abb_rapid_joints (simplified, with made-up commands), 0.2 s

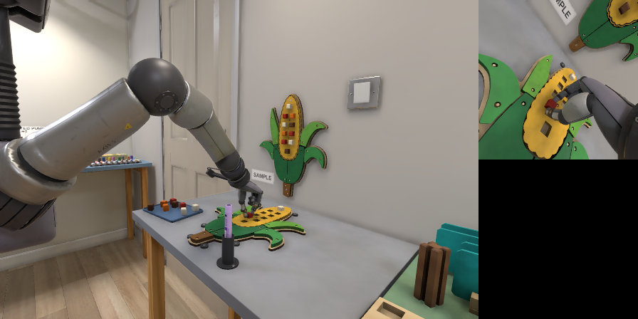R joints 138 28 24 97 -85 -30 61, 588 -160 29, 0 -1 -100, 100 -1 0, 7, tips 13 25 104, 13 52 105, 6 38 53, -8 36 47. Torso joints 607. Base. Camera 99 -676 286, 65 75 -13, 76 -65 2
MoveAbsJ [137.8,28.1,24.3,97.3,-84.6,-29.8,60.6], v10, fine, tool0;
g_MoveTo 7.1;
Set_thumb [12.5,25.4,104.3];
Set_index [12.9,52.3,105.4];
Set_middle [5.9,37.8,53.0];
Set_ring [-8.2,35.7,47.4];
Set_torso [606.7];
Set_base [0.0,0.0,0.0];

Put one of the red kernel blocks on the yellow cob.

g_MoveTo 10.8;
Set_thumb [12.5,22.4,104.3];
Set_index [12.9,55.3,105.4];
Set_middle [5.8,37.8,52.9];
Set_ring [-8.2,34.9,48.1];
